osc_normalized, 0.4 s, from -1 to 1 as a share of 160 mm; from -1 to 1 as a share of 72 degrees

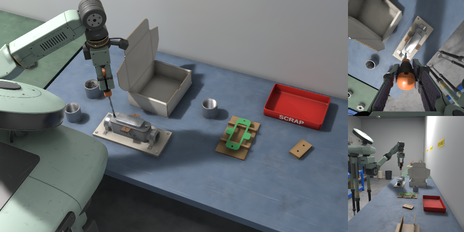R 574 65 237, 0 0 -100, -83 -56 0, 31. Base. Camera -346 -634 1249, 61 31 -72, 41 -91 -5

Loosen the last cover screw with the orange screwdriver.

[-0.001, -0.023, 0.001, 0.002, 0.003, 0.658, 1.00, 0.000, 0.000, 0.000]
